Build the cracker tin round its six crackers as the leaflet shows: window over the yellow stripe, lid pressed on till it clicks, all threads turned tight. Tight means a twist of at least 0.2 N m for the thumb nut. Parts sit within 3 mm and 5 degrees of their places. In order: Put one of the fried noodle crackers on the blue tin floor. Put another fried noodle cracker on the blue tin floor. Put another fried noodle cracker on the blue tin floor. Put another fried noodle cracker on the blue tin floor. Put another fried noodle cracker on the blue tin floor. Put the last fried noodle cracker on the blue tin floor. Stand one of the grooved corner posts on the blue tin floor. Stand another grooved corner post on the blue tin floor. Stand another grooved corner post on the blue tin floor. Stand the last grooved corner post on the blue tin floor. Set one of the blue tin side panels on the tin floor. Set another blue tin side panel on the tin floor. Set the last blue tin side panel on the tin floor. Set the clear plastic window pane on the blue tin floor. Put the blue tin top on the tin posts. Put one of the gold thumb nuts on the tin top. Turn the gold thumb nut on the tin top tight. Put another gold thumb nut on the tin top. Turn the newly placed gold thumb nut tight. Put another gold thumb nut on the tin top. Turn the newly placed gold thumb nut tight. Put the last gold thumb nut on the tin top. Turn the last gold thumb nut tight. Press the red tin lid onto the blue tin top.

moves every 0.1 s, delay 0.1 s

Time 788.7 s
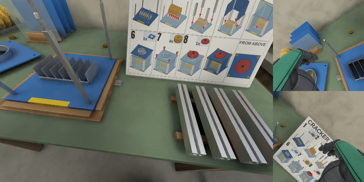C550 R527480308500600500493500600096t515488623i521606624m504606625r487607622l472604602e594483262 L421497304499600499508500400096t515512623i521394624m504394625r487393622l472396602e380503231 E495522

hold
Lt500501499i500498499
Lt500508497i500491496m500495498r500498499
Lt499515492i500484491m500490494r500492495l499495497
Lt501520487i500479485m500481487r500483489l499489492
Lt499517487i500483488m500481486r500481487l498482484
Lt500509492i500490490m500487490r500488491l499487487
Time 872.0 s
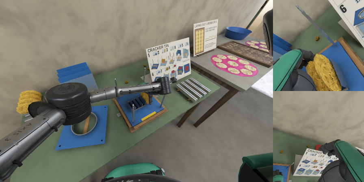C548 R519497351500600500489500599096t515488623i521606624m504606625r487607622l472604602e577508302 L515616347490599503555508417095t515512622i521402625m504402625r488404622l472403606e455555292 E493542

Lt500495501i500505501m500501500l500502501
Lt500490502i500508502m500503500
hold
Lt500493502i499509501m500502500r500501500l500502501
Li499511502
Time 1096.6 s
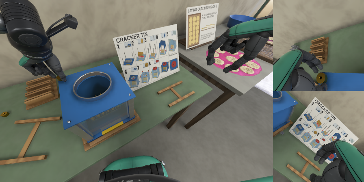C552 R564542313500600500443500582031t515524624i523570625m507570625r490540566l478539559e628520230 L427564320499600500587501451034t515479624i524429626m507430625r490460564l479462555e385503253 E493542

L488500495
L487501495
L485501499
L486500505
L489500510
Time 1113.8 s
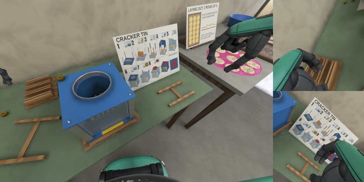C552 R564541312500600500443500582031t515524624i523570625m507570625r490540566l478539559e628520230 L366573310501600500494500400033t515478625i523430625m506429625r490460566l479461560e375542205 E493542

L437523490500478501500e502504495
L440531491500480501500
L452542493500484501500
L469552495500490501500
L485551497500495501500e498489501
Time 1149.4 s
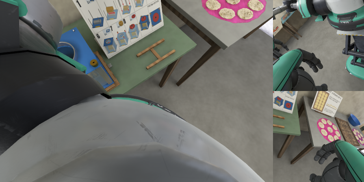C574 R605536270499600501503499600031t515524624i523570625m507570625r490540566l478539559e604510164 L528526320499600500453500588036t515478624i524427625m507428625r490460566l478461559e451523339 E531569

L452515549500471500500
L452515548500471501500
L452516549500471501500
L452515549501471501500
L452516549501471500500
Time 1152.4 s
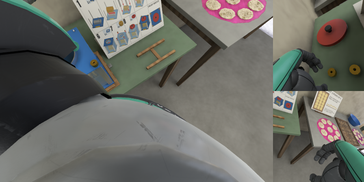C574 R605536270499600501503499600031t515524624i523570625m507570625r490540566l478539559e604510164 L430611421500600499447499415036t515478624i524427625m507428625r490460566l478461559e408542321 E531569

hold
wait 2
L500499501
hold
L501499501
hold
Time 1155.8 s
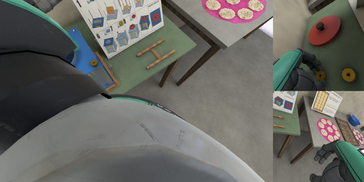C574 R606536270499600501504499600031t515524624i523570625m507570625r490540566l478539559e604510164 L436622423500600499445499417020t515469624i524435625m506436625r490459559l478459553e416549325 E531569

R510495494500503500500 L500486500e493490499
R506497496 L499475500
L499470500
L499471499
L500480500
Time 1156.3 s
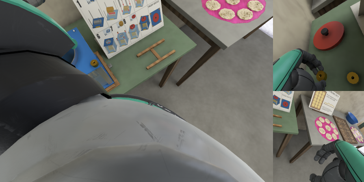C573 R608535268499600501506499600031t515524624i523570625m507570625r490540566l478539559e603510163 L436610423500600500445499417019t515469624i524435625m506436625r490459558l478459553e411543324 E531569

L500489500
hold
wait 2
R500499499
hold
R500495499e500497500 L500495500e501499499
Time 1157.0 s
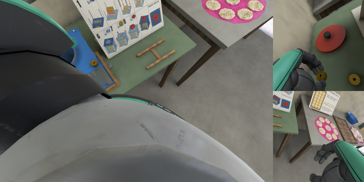C573 R608535268499600501506499600031t515524624i523570625m507570625r490540566l478539559e602510163 L436609423500600499445499417019t515469624i524435625m506436625r490459558l478459553e410542323 E531569

R500489499e501491500 L500488500e502496498
R499480499e501483500 L500479500e504491497
R499475499e502480501 L500474500e505487497
R500473499e503481502 L500472499e505486497
R500476500e503482501 L500476500500500500500e505485498
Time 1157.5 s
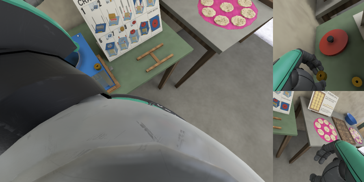C572 R609533270499600501506499600031t515524624i523570625m507570625r490540566l478539559e605511166 L437607426500600500445500417019t515469624i524435625m506436625r490459558l478459553e414545325 E531569

R500480500e502482500 L500481500e506485499
R500481500e502482500 L500481500t502496499i499504499m500502499r500499500e506484499
R501479500e502481500 L500480500e506483499
R500479500e502481501 L500479500e506483499
R500480500e502481501 L500480499e506484499
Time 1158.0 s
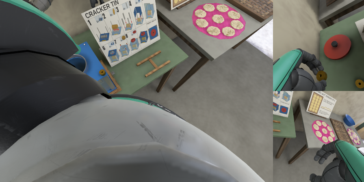C571 R611534273499600501506499600031t515524624i523570625m507570625r490540566l478539559e607514169 L439607429500600500444500417019t516470624i524435625m506436624r490458558l478459553e418550327 E531569

R500479501e501480501 L500480499e506483499
R501478501e501479501 L500480500e507482500
R500480501e501480501 L500480500e508482500
R500482500e500478499 L500482499t500495499e509482500
R500487500e498476497 L500487499e510484501
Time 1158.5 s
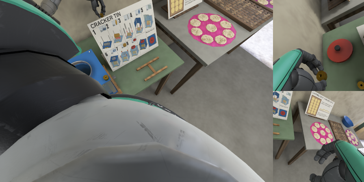C570 R612535275499600501507499600031t515524624i523570625m507570625r490540566l478539559e609514171 L440609430500600500444500417019t516470624i524435625m506436624r490458558l478459553e423552329 E531569

R501493500e498484497 Le508493501
Re499494500
R500501500
hold
hold
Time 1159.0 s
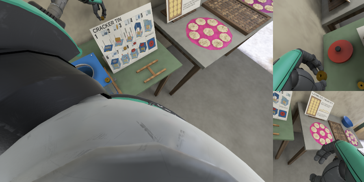C569 R612537275499600501507499600031t515524624i523570625m507570625r490540566l478539559e609514170 L441611430500600500444500417019t516470624i524435625m506436624r490458558l478459553e425553329 E531569

hold
L500485498
L499471494500499500500
L497462482500497500500t500494499r500499499l500500499
L497463469499496500500
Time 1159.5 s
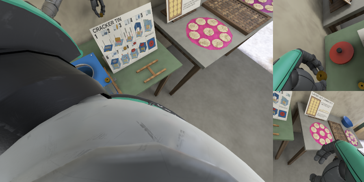C569 R612537275499600501507499600031t515524624i523570625m507570625r490540566l478539559e609514170 L440603428500600500446500416019t516470624i524435625m506436624r490458558l478459553e417552325 E531569

L498468462500496500500t500493498i499505499m501502499r500499498l500499498e447477468
L499474462500496499500e450458470
L500480462500496499500t500492498m500503499e457435474
Re500499501 L502483463499497499500e472413480
L503482459499496500500e486403480
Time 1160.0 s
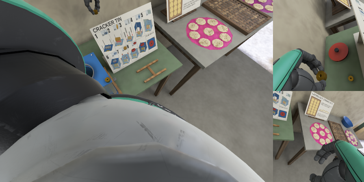C569 R612537276499600501507499600031t515524624i523570625m507570625r490540566l478539559e609514171 L440590407500600500452500412019t515469624i524435625m506436624r490457556l478458551e395527312 E531569

L498480454499494500500e495415475
L496477448499493499500e500426466
L495475441499493499500e506431459
L494473435499492499500e512433452
L495472433499492499500
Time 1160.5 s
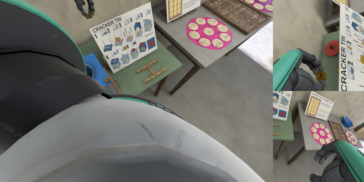C569 R612537275499600501507499600031t515524624i523570625m507570625r490540566l478539559e609513171 L438580382500600500462500408019t515469624i524435625m506436624r490457556l478458551e397488294 E531569

L495475433499492499500e511459438
L496484432499492500500e501481433
L496501440499493500500t502493498e493499442
R499499500 L497525459499495500500e481521470
L497545477499497500500e471539495
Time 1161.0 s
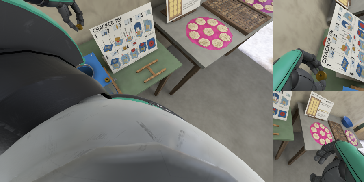C569 R612537276499600501507499600031t515524624i523570625m507570625r490540566l478539559e608513171 L436579351500600500474500403019t515469624i524435625m506436624r490457556l478458551e396479268 E531569

L499556491e467551511
L499558497e473549519
L500549500500500500500
L501535499500500500500
L501518499
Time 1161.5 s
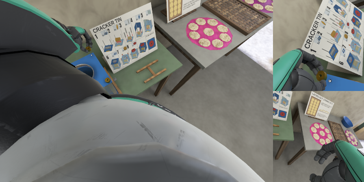C569 R612537275499600501507499600031t515524624i523570625m507570625r490540566l478539559e609513170 L437601349501600499474499403019t516469624i524435625m506436624r490457556l478458551e385501274 E531569

L501506499t501494499m500502500
L500500500t500495499m500501500
Li499504499
Lr500500501l501501501
Lr500501501
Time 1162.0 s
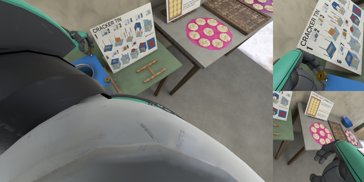C569 R612537275499600501507499600031t515524624i523570625m507570625r490540566l478539559e609513170 L436603349501600499474499403019t515470624i523435625m506436625r490457556l478458551e384503275 E531569

hold
L500501499
L499502498
L498504498
L498504499
L499504499
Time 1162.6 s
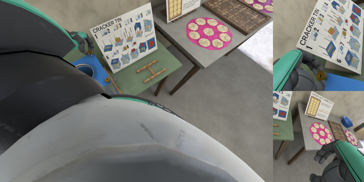C569 R612537276499600501507499600031t515524624i523570625m507570625r490540566l478539559e609513170 L436604348501600499474499403019t515470624i523435625m506436625r490458557l478459552e384503275 E531569

L500504499
L500504500
L500504500500501500500
L499503501501509500500
L499502501500520500500t501493498m500502499
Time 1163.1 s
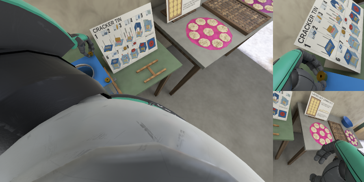C569 R612537276499600501507499600031t515524624i523570625m507570625r490540566l478539559e609513171 L436606348501600499470500405020t515470624i523435625m506437624r490458557l478459552e384504276 E531569

L499501501500528501500t501492498
L499500502500530501500t500491498i500505499r500499499
L500500503500530500500l500499499
L500499502500521499500
L500497501500510499500
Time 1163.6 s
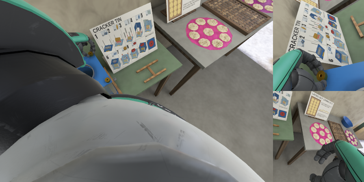C569 R612537276499600501507499600031t515524624i523570625m507570625r490540566l478539559e608513170 L435607348501600499431499427019t516470624i524436625m506437624r490457556l478458551e394489291 E531569

hold
L500497501
hold
hold
hold
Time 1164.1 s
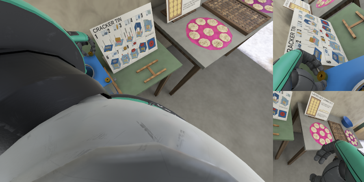C569 R612537276499600501507499600031t515524624i523570625m507570625r490540566l478539559e609513170 L436606348501600499430500429019t516470624i524436625m506437624r490457556l478458551e395488291 E531569

L501499501t499494498i499503499m500501500
L501500501t500499500i500501500m500501500
L501501501t500501500i500499500m500499500
L502501502t500501500i500498500m500498500
Lt500501500i500497500m500497500
L501502501t500501500i500496500m500496500
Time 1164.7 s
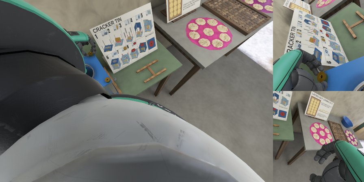C569 R612537276499600501507499600031t515524624i523570625m507570625r490540566l478539559e609513171 L436606348501600499430500429025t516475625i524433625m506435624r490457556l478458551e395489292 E531569

Lt500503499i500496500m500495500r500501502l500501502
L501501500t499503499m500496501r500503504l501502503
Lm500497501r500502506l501502506
Lt499501500r500501504l500501504
Lt499500500
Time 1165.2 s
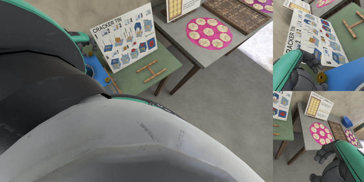C569 R612537275499600501507499600031t515524624i523570625m507570625r490540566l478539559e609513170 L436607348501600499430500429032t516477624i524430625m506430625r490460562l479460556e394489292 E531569

Lr500500502l500500502
hold
L499500500t500499500r500500502
Lr500500502l501500501
Lr500500502
Ll500500501
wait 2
Ll502503499
hold
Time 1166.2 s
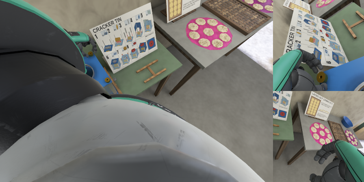C569 R612537276499600501507499600031t515524624i523570625m507570625r490540566l478539559e609513170 L436607348501600499430500429032t515477624i524430625m506430625r490460566l479461559e394489292 E531569

Ll502503499
Ll501502500
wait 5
L503500502
L506500505
L503500509
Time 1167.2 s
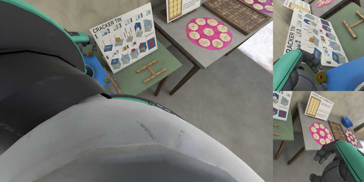C569 R612537276499600501507499600031t515524624i523570625m507570625r490540566l478539559e609513171 L437607349501600499430500429033t515478624i524430625m506430625r490460566l480465559e395490293 E531569

L498499513500501500500
L499499515
L503500516
L509500512500500500500
L513500507
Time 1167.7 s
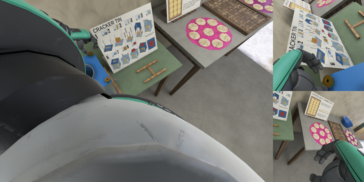C569 R612537276499600501507499600031t515524624i523570625m507570625r490540566l478539559e609513170 L437607355501600498429500429035t513480624i524430625m506430625r490460566l480465559e398489298 E531569

L514499501
L515499496
L513499491
L510500486
L503501484
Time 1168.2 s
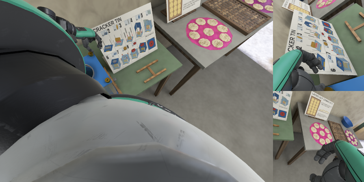C569 R612537275499600501507499600031t515524624i523570625m507570625r490540566l478539559e609513170 L443607354501600499429500430028t511473623i524430625m506430625r490460566l480465559e396491297 E531569

L497501484
L490501487
L485501491
L482501497
L482501504
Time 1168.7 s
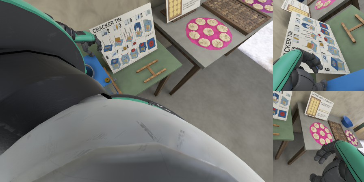C569 R612537276499600501507499600031t515524624i523570625m507570625r490540566l478539559e608513171 L441607348501600498429500429026t519471623i524430625m506430625r490460566l480465559e394490293 E531569

L484501510
L488501515
L494500517
L501500517
L508500514
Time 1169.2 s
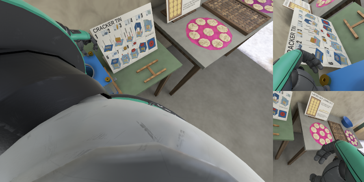C569 R612537276499600501507499600031t515524624i523570625m507570625r490540566l478539559e609513171 L437607354501600498429499429038t515483625i524430625m506430625r490460566l480465559e397489297 E531569

L514500508
L515499501
L515499496
L513499490
L510500486
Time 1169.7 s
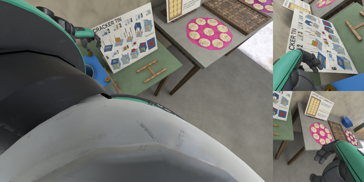C569 R612537275499600501507499600031t515524624i523570625m507570625r490540566l478539559e609513170 L442607355501600499429500430030t510475623i524430625m506430625r490460566l480465559e397491298 E531569

L503501484
L497501484
L490501487
L486501492
L483501498
